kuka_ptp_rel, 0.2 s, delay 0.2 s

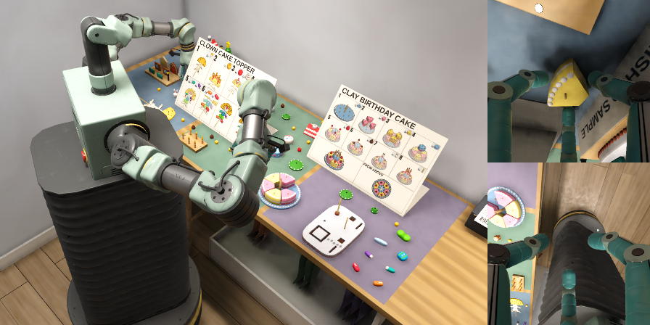R joints 130 68 -98 124 -110 133 8, 331 -328 1111, 0 0 -100, -100 -5 0, 53, tips 0 -35 147, 30 17 147, -30 18 146. L joints 75 69 -90 69 -108 82 44, 489 562 810, 10 -8 -99, 35 94 -4, 53, tips 0 35 147, 30 -17 147, -30 -17 146. Torso joints 331. Base. Camera -126 -1161 2018, 34 65 -68, 91 -42 4

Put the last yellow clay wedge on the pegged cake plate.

R: GRIP(53.1)
L: GRIP(43.4)
L: SET_thumb({thumb_x 0.0, thumb_y -6.1, thumb_z 0.0})
L: SET_index({index_x -5.1, index_y 3.0, index_z 0.1})
L: SET_middle({middle_x 4.0, middle_y 2.1, middle_z 0.0})
